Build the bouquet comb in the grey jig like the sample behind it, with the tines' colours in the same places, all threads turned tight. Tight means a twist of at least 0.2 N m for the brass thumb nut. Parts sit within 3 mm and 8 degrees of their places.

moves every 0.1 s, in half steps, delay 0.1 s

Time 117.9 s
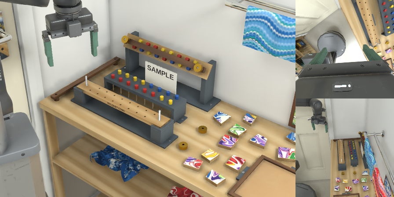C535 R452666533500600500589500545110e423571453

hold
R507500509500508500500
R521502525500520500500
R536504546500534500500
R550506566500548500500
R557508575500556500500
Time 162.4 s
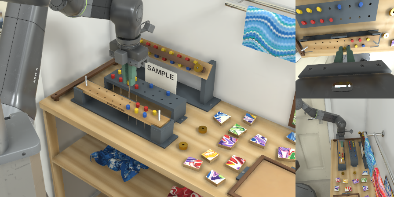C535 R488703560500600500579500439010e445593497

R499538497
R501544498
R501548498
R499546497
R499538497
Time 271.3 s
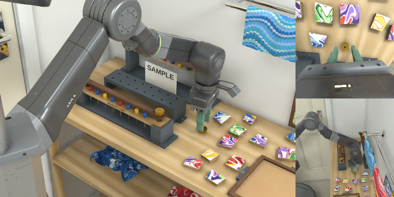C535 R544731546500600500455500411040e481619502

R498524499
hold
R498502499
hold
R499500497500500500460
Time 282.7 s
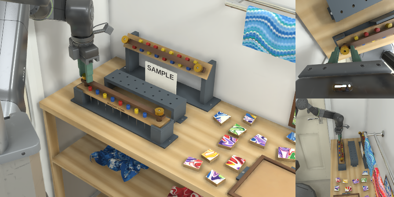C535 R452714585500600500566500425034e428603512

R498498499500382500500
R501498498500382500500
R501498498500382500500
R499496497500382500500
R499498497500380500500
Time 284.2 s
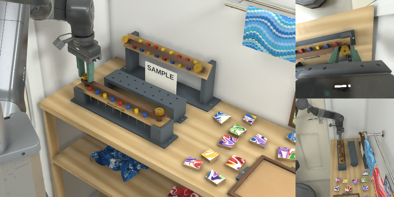C535 R452714585500600500422500562034e428603512

R499498497500458500500
R499498497500486500500
hold
hold
hold
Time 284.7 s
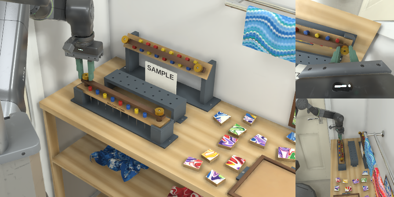C535 R452714585500600500405500530024e428603512

R501498498500504500500
R501498498500530500500
R501498498500560500500
R499498497501588498500
R499498497501608498500
R501498498500616500500
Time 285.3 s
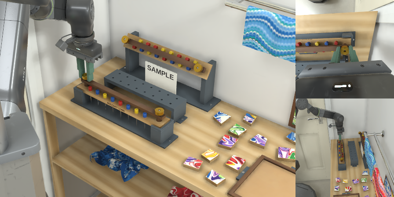C535 R452714585500600500425500566024e428603512

R501498498500618500500
R501498498501618498500
R499498497501618498500
R499498497501618498500
R499498497501618498500
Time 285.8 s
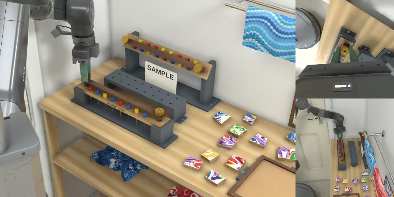C535 R452714585500600500524500597024e428603512

R501498498500620500500
R501498498500620500500
R499498497500618500500
R499498497501618498500
R499498497500618500500
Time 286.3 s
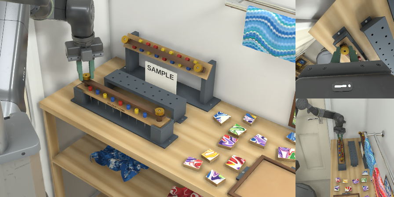C535 R452714585500600500598500521024e428603512

R499498497500618500500
R501498498500618500500
R499498497500618500500
R499498497500620500500
R499498497500620500500
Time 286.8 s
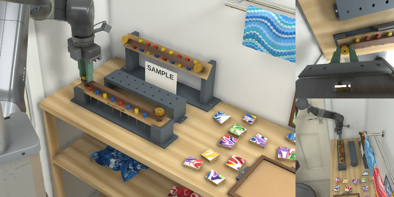C535 R452714585500600500563500422024e428603512

R499498497500618500500
R499498497500618500500
R499498497500618500500
R499498497500618500500
R499498497500618500500
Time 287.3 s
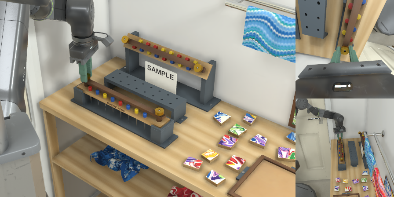C535 R452714585500600500458500409024e428603512

R499498497500616500500
R498498499500600500500
R498498499500576500500
R499498497500542500500
R501498498500516500500
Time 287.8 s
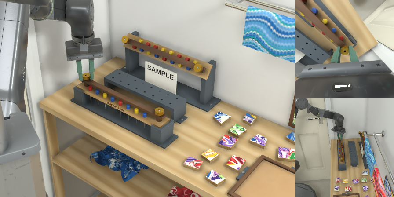C535 R452714585500600500402500482024e428603512

hold
hold
R499498497500498500510
hold
hold
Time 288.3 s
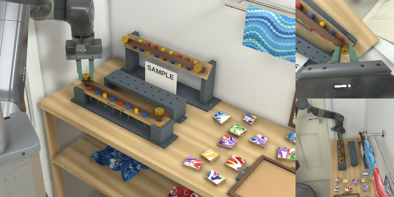C535 R452714585500600500401500488024e428603512

hold
R499498497500496500500
R501498498500472500500
R501496498500440500500
R499496497500412500500
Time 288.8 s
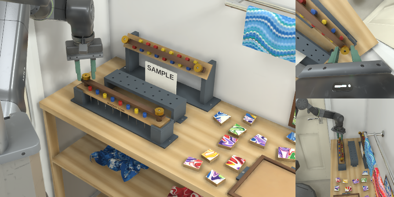C535 R452714585500600500404500474034e428603512

R499498497500392500500
R499498497500384500500
R499498497500382500500
R499498497500382500500
R499498497500382500500
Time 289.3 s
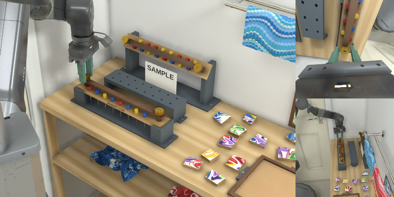C535 R452714585500600500472500404034e428603512

R501498498500382500500
R501498498500380500500
R499498497500380500500
R499498497499382502500
R499498497500382500500
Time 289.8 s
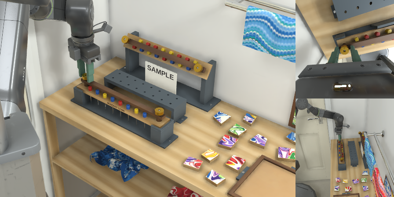C535 R452714585500600500574500433034e428602512

R501498498500382500500
R499498497500382500500
R499498497500382500500
R499498497500382500500
R499498497500382500500
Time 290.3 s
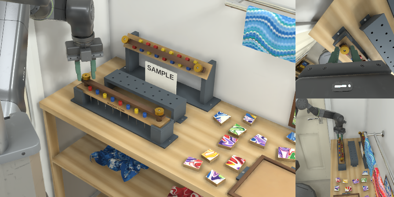C535 R452714585500600500593500536034e428603512

R499498497500382500500
R499498497500382500500
R498498499500382500500
R501498498500382500500
R501498498500380500500
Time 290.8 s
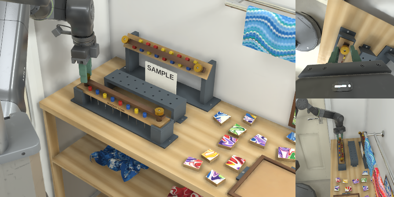C535 R452714585500600500509500600034e428603512

R499498497500380500500
R499498497500382500500
R499498497502386501500
R499498497502402501500
R499498497500424500466
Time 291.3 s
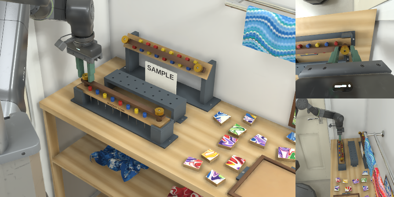C535 R452714585500600500416500555034e428603512

R499498497500456500500
hold
hold
hold
hold
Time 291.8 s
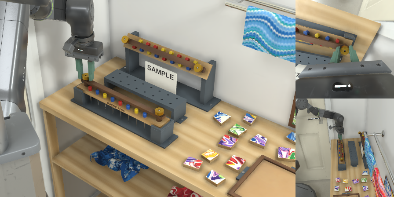C535 R452714585500600500405500530026e428603512

R501498498500506500500
R501498498500530500500
R501498498501558498500
R501498498501588498500
R501498498500608500500
R501498498500616500500
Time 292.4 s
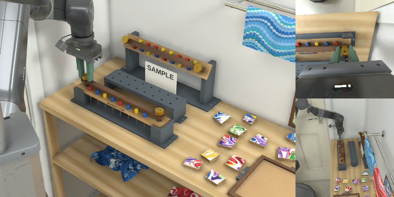C535 R452714585500600500425500566026e428603512

R501498498501618498500
R501498498501618498500
R501498498500618500500
R501498498500620500500
R499498497500620500500
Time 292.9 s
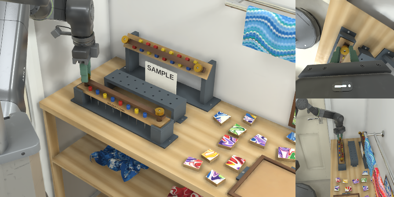C535 R452714585500600500524500597026e428603512

R499498497501618498500
R499498497500618500500
R499498497500618500500
R501498498500618500500
R499498497500618500500
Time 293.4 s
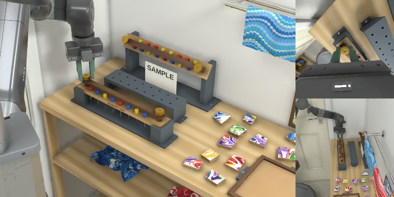C535 R452714585500600500598500521026e428603512

R499498497500618500500
R499498497501620498500
R499498497501620498500
R499498497500618500500
R499498497500618500500
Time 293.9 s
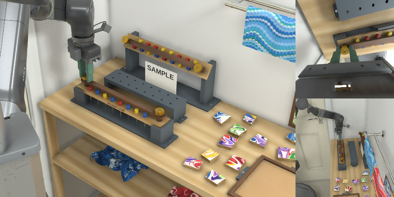C535 R452714585500600500562500422026e428603512

R499498497500618500500
R499498497500618500500
R499498497500618500500
R498498499500618500500
R498498499500620500500
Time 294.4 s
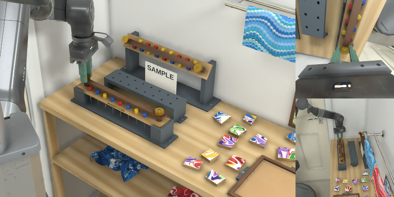C535 R452714585500600500458500409026e428603512

R499498497500616500500
R499498497501598498500
R501498498501576498500
R501498498500544500500
hold
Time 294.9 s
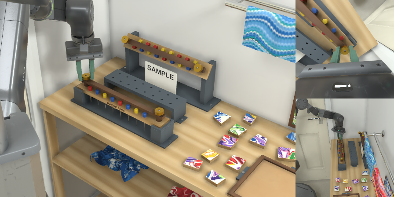C535 R452714585500600500402500482026e428603512

hold
R501498498501500498510
R501498498500500500508
hold
hold
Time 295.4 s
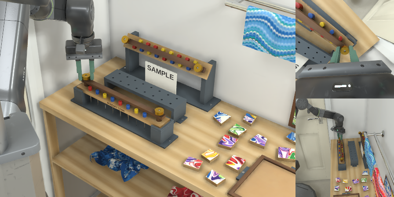C535 R452714585500600499401500489026e428603512

hold
hold
R497498497501494498500
R499498497501470498500
R499496497500442500500
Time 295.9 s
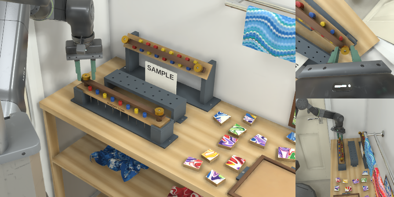C535 R452714585501600500401501484034e428603512

R499496497500412500500
R499498497500392500500
R499498497500384500500
R501498498499382502500
R501498498499382502500
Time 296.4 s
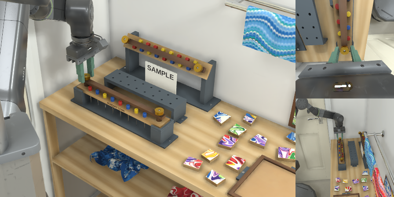C535 R452714585501600500452500412034e428603512

R499498497500382500500
R499498497500382500500
R499498497500382500500
R499498497500382500500
R499498497500382500500
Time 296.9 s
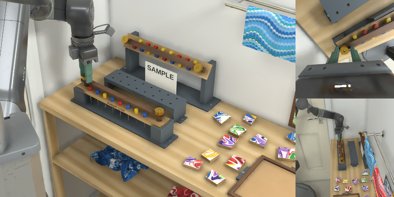C535 R452714585500600500557500418034e428603512

R498498499500382500500
R500498500500382500500
R499498497500380500500
R499498497500380500500
R499498497500382500500
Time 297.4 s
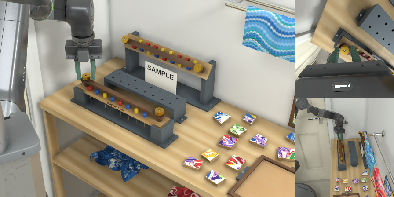C535 R452714585500600500599500515034e428603512

R501498498500382500500
R501498498500382500500
R499498497500382500500
R499498497500382500500
R499498497500382500500
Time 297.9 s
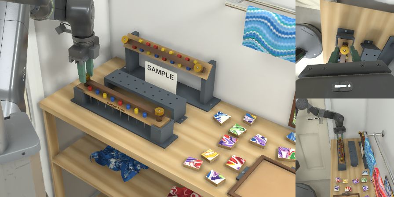C535 R452714585500600500531500595034e428603512

R499498497500382500500
R499498497500382500500
R499498497500382500500
R499498497500386500500
R499498497502402501500
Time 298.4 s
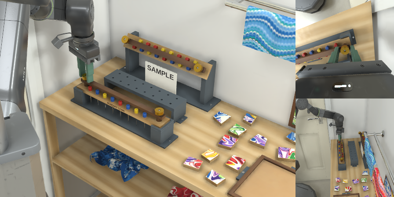C535 R452714585500600499429501570034e428603512

R501498498502424501466
R501498498500456500500
hold
hold
R499498497500506500500
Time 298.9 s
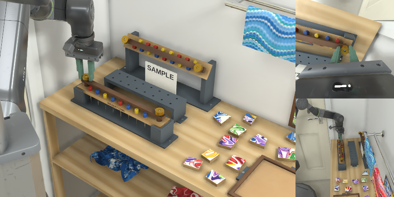C535 R452714585500600500405500531024e428603512

R499498497500530500500
R499498497500560500500
R499498497500588500500
R499498497501608498500
R499498497501616498500
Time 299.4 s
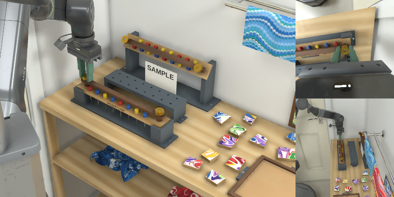C535 R452714585500600500432500574024e428603512

R499498497500618500500
R499498497500618500500
R499498497501618498500
R499498497501618498500
R499498497500620500500
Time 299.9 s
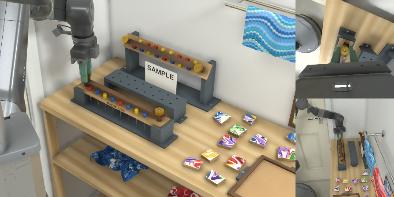C535 R452714585500600500535500594024e428603512

R501498498500620500500
R501498498500618500500
R501498498501618498500
R499498497501618498500
R499498497501618498500
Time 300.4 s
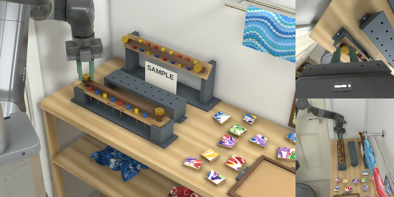C535 R452714585500600500600500510024e428603512

R499498497501618498500
R501498498500618500500
R501498498500620500500
R499498497501620498500
R499498497501618498500
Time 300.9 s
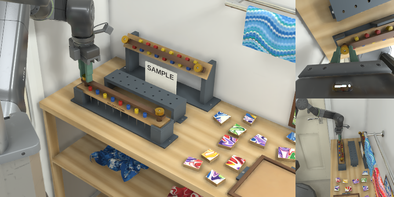C535 R452714585500600500553500415024e428603512

R499498497500618500500
R501498498500618500500
R501498498500618500500
R499498497500618500500
R499498497500618500500
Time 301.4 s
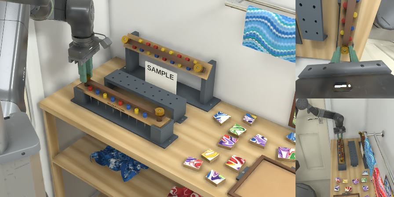C535 R452714585500600500448500415024e428603512

R499498497500616500500
R499498497500600500500
R499498497500576500500
R499498497500544500500
hold
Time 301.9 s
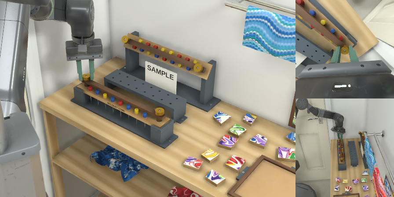C535 R452715585500600500401500486024e428603512

hold
hold
R499498497500500500510
hold
hold
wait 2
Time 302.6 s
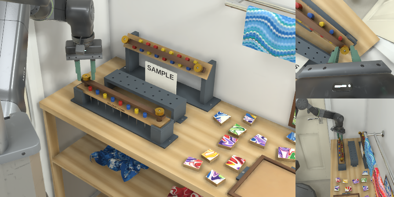C535 R452715585500600500401500490034e428603512

hold
R501498498500484500500
R501498498500456500500
R499498497500428500500
R499498497500404500500
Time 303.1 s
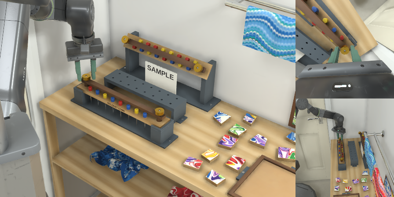C535 R452715585500600500405500468034e428603512

R499498497500390500500
R499498497500386500500
R499498497500386500500
R501498498500386500500
R501498498500386500500
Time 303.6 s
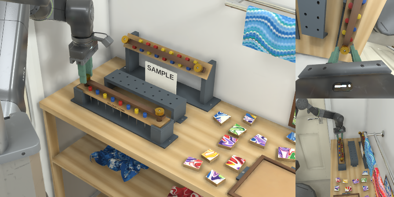C535 R452715585500600500479500402034e428603512

R499498497500386500500
R499498497500386500500
R499498497500386500500
R499498497500386500500
R498496499500386500500
